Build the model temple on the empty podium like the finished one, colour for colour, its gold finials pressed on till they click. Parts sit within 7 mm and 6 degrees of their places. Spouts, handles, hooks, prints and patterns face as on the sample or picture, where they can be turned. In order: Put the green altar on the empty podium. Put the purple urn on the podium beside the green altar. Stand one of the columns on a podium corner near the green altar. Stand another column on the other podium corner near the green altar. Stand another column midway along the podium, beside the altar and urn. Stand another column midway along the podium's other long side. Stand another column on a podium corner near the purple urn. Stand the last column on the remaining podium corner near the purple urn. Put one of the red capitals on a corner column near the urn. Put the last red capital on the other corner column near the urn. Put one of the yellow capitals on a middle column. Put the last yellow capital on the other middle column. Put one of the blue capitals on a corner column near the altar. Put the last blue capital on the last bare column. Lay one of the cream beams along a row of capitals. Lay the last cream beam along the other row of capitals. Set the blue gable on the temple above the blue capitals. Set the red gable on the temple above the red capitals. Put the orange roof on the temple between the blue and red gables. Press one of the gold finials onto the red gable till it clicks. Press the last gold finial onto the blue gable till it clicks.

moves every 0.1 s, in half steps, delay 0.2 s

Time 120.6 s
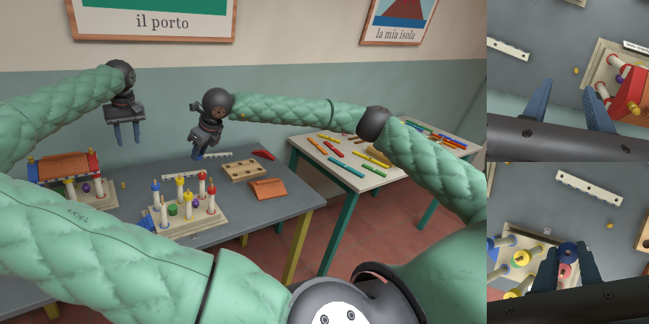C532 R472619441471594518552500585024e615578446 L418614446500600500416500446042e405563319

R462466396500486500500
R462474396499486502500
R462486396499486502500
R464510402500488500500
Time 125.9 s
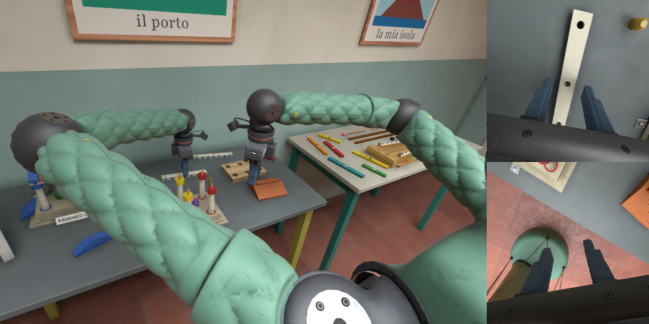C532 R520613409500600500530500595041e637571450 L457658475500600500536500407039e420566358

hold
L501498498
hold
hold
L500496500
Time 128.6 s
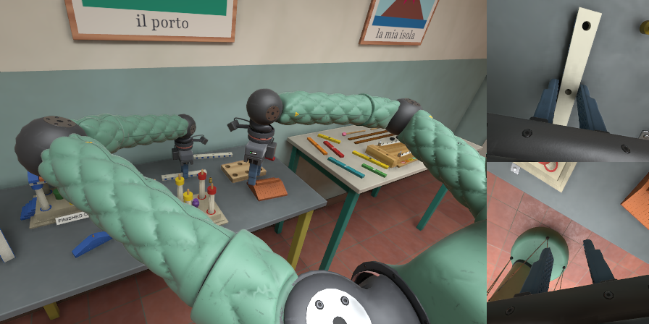C532 R520613409500600500530500595041e637571450 L457663475500600500537500407021e420569359

L503488497
L504472495
L504450483500498500500e499486494
L505432463500496500500e490474474
L509420442500496500500
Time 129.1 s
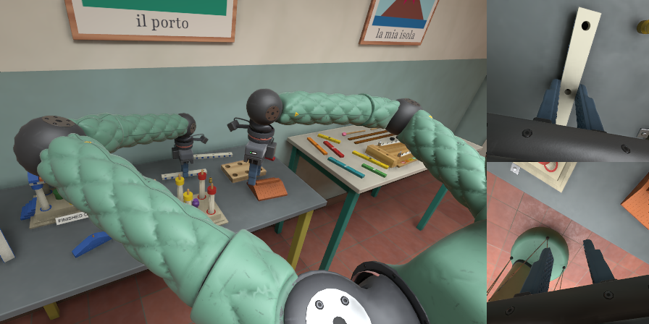C532 R520613409500600500530500595041e637571450 L457661475500600500537500407021e420568359

L511420431500496500500
L510424425498494499500
R503498500 L510424422498494499500e479484444
L511426421e482482443
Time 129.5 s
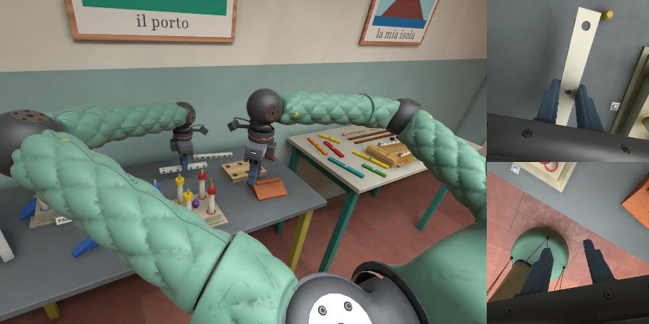C532 R520613409500600500530500595041e637571450 L458646464500600501540501408021e415562348

L512426419499496502500
L512430419497494500500
L512432416498494499500
L512442416498496499500e483502439
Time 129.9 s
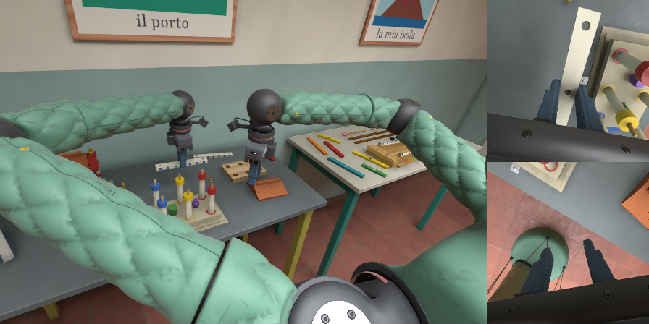C532 R520613409500600500530500595041e638571450 L460631448500600501543501410021e410558332

L511458418500496500500e485508443
L511480431499494502500e487512456
L507508457e492514478
L505520478498496499500
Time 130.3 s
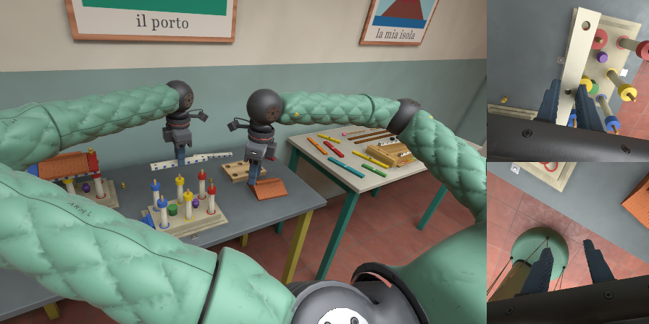C532 R520613409500600500530500595041e638571450 L462620431500600501546501411021e406559317

hold
hold
hold
hold
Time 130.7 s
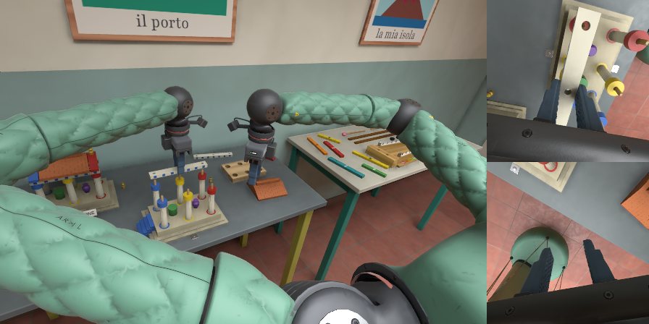C532 R520613409500600500530500595041e638571450 L462622425500600500549500413021e405561313

hold
L501506498
L501514498
L501514498
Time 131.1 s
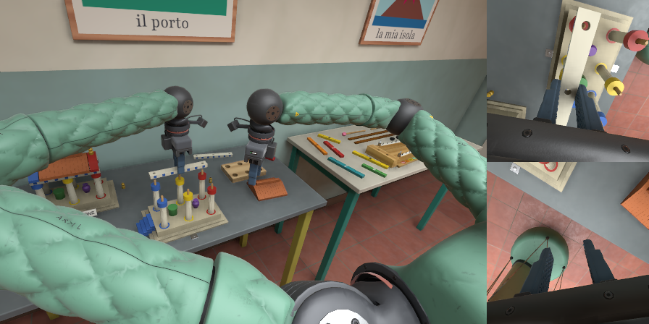C532 R520613409500600500530500595041e638571450 L462622425500600500549500413021e405561313

L503510500
L504514498
L504518498
L501516498
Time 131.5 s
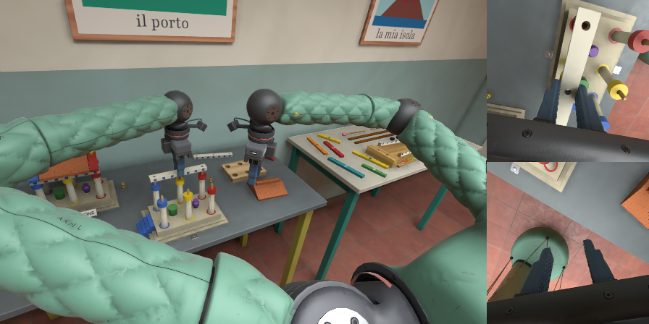C532 R520613409500600500530500595041e638571450 L462625425500600500549500413021e404562313

L501512498
hold
hold
hold
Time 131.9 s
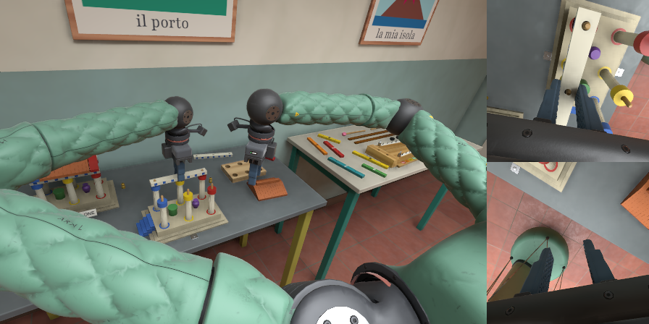C532 R520613409500600500530500595041e638571450 L462629425500600500549500413021e404564313

R503498500500500500497 L501498498500500500515
R501498498500500500497
hold
L504496498
R503494500500502500500 L504492498
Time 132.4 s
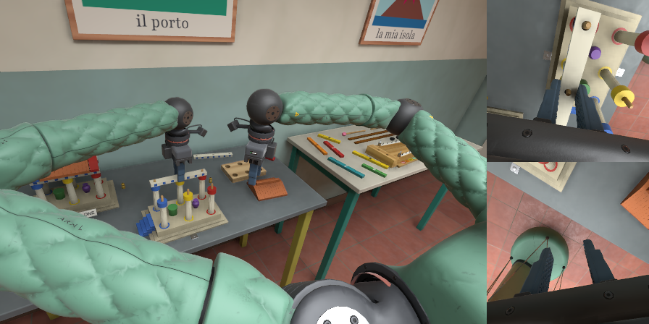C532 R520613409500600500530500595038e638571450 L462630425500600500549500413030e404564313

R503490503497516500500 L501480498
R501486508496530502500 L496464499
R495488525494536501500 L475446495e502488494
R492494540494538501500 L452436492
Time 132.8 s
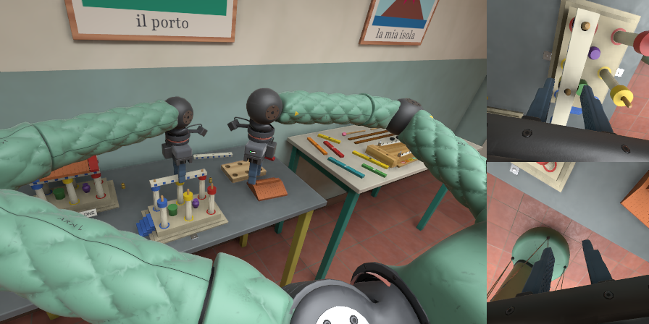C532 R520613409500600499534501594038e638571450 L462629425500600500549500413036e404563313

R490504556496540499500 L426442488
R486512564496538499500 L412458487
R483516567494538501500 L402472486
R486520567496538502500 L401482485e494516469
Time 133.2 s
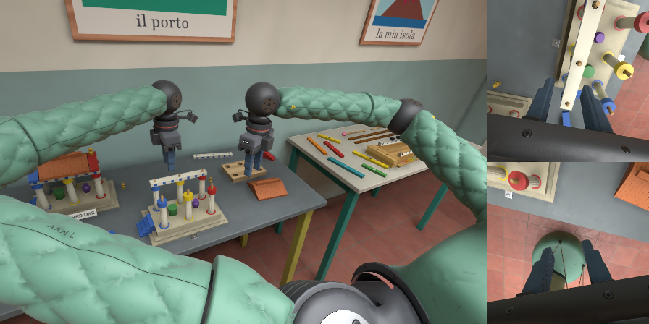C532 R518612417499600496559504581038e639571451 L453617424501600500549500413036e403563307

R488520568496538502500 L401488485e496512473
R486522567496538502500 L401490485
R485522565496538499500 L403494485
R485524565496538499500 L408496486
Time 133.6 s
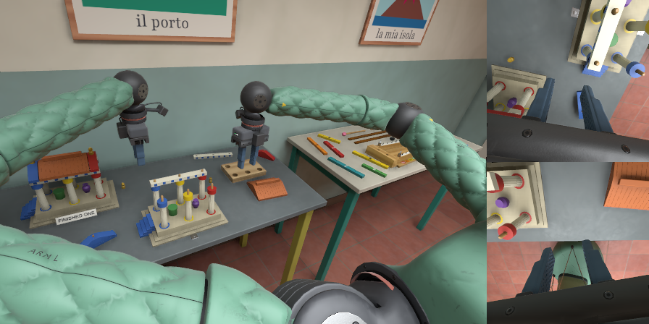C532 R514617432497600492579507561038e641575451 L431614421501600500549500413036e402567298

R484522563496536502500 L426498488
R488522565496538502500 L452496492
R488522565496538502500 L478494495
R486524567496538499500
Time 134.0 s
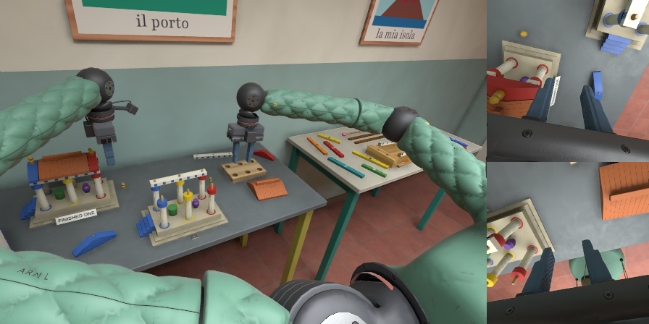C532 R510622446495599489593509537038e640579451 L412614419501600500549500413036e401572293

R485524565496538499500
R485524565496538502500
R485524565496538502500
R486522564497536500500
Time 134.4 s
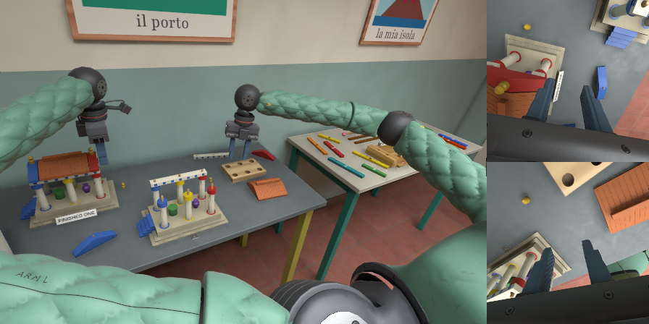C532 R507628460492599487599509509038e637582451 L409613418500600500549500413036e401572292

R485522565497538500500
R485522565496538502500
R485524565494538501500
R485524565494538501500
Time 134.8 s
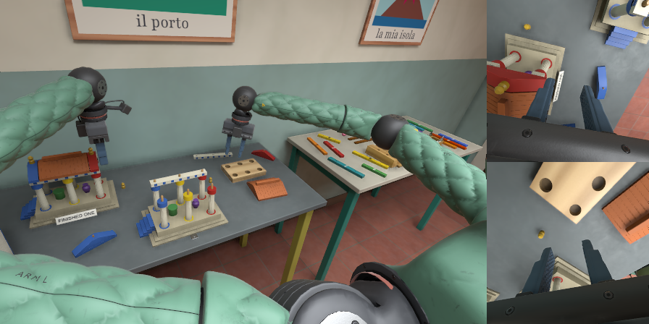C532 R503634475488598486598509481038e633586451 L409613418500600500549500413036e401572292

R486524564497538500500
R486524567497538500500
R484524563497538500500
R486526564496538502500
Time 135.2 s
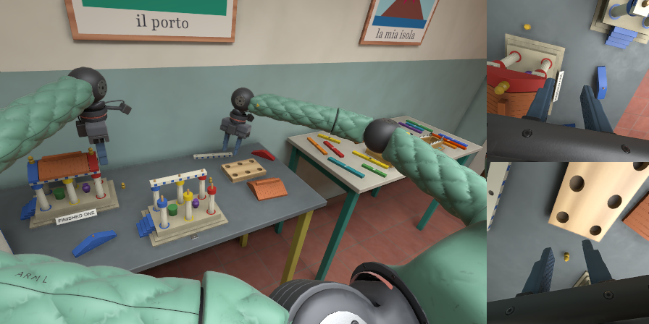C532 R500639489484598486588508454038e627589450 L409613418500600500549500413036e401572292

R486526564496538502500
R488526565497538500500
R486528561497536500500
R487532559497538500500
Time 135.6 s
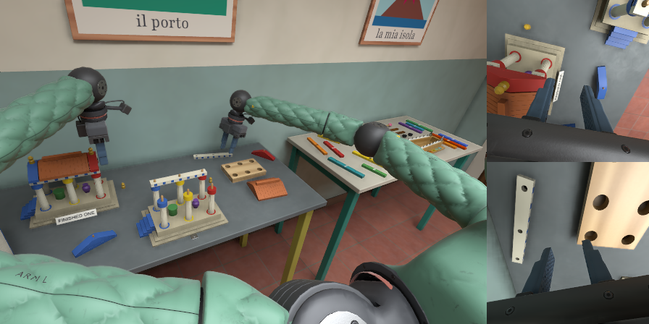C532 R496646503480597487572506431038e619592448 L409613418500600500549500413036e401572292

R489534551496538499500
R491530539496538499500
R495524525497538500500
R498518514497536500500
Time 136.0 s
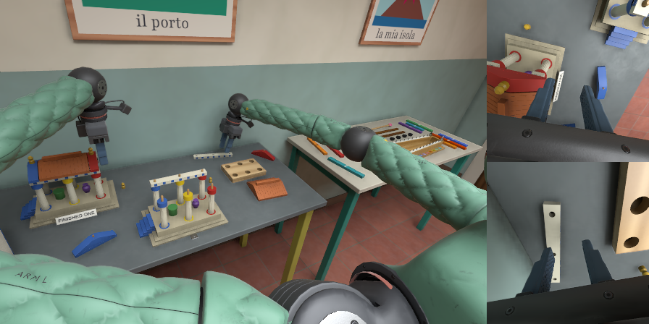C532 R493653516478597489550502414038e606596444 L409613418500600500549500413036e401572292

R502508504499522502500
hold
hold
hold
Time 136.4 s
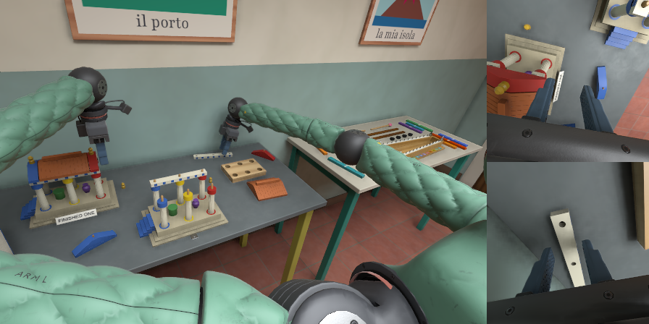C532 R492658521475597492529500404038e603598443 L409613418500600500549500413036e401572292

R503508497
R504516495
R504518495
R503512497
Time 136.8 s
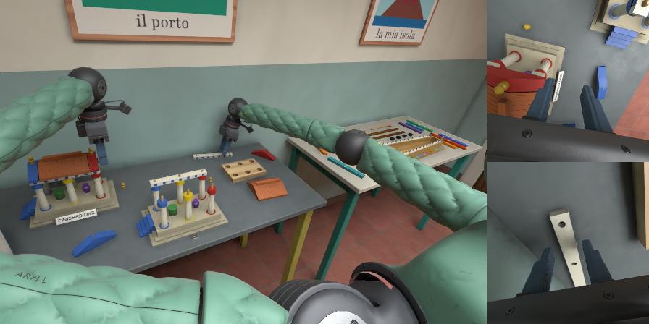C532 R492658521475597493529500404038e603598443 L409613418500600500549500413036e401572292

R503506497
hold
hold
hold
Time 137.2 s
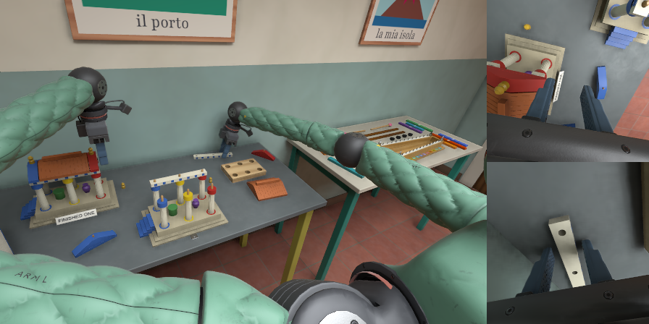C532 R492662520475597493529500404038e603600442 L409613418500600500549500413036e401572292

R503496497500500500461
hold
hold
hold
hold
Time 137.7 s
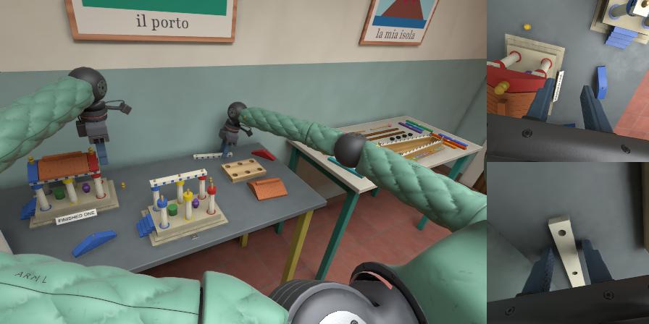C532 R492662520475597492529500404038e603600442 L409613418500600500549500413036e401572292

hold
hold
hold
R504496495
hold
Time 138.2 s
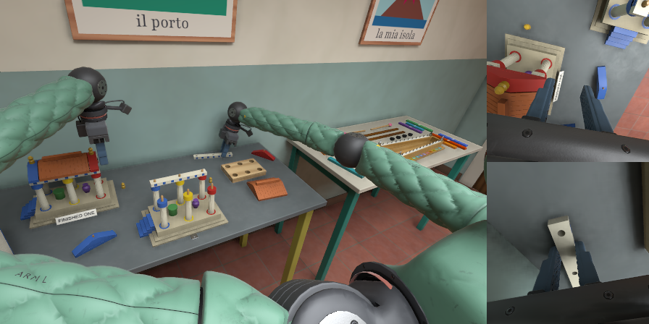C532 R492662520475597492529500404020e603600442 L409613418500600500549500413036e401572292

R504486495
R502470494
R501448483500498500500
R499428463500496500500
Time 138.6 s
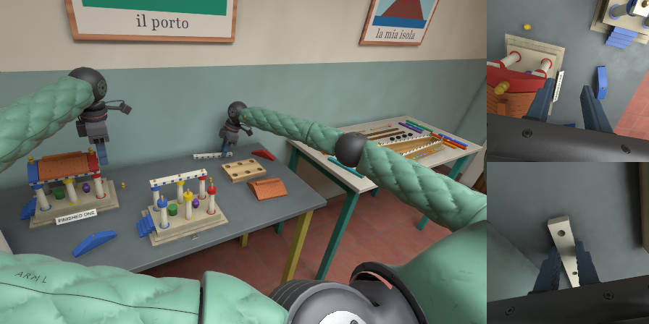C532 R492661520475597492529500404020e603600442 L409613418500600500549500413036e401572292

R499416442500496500500
R497420425499496502500
R495426415499496502500e525468510
R494432410499494502500
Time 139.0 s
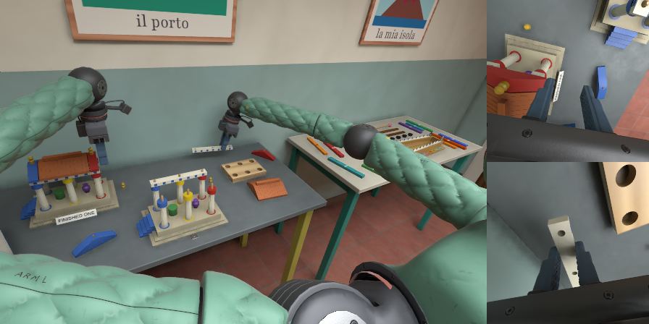C532 R491647512476597493531500405020e610593445 L409613418500600500549500413036e401572292

R493436408
R493440406498496499500
R491440404498494499500
R492442403
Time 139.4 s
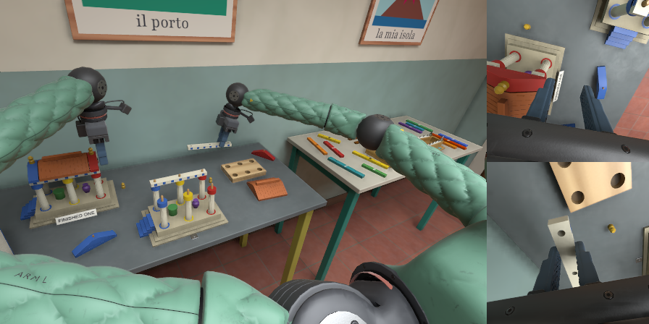C532 R489634493475597492534501406020e620585448 L409613418500600500549500413036e401572292

R494442401499496502500
R494444404499496502500
R494444404499494502500
R494442404500494500500
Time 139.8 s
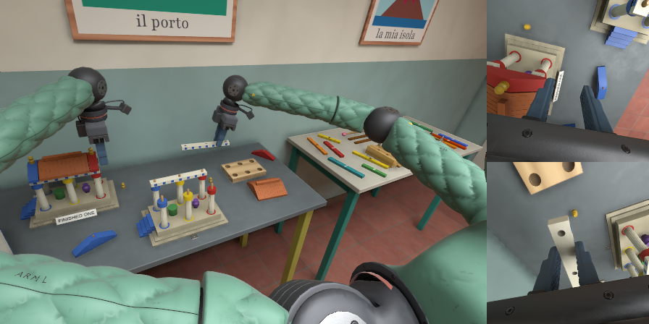C532 R488622473476597491537500407020e624579449 L409613418500600500549500413036e401572292

R493442406498496499500
R491444404498496499500
R492446403500496500500
R495448402499496502500
